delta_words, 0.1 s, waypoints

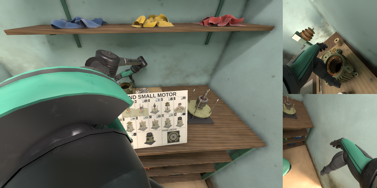R 420 101 -261, 0 100 0, 76 0 66, 96, tips 15 -12 123, 21 106 124, 4 106 125, -13 107 122, -28 104 102. L -134 442 688, -18 98 0, 98 18 0, 96, tips 15 26 115, 21 -120 115, 4 -120 116, -13 -121 113, -28 -118 92. Base. Head 57 39. Camera 582, 0 63 77, 100 1 0

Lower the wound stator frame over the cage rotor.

R right 0 L down 23 cw 1t499501500i500500500m500499500r500500500l500500500 B500500500 E496500
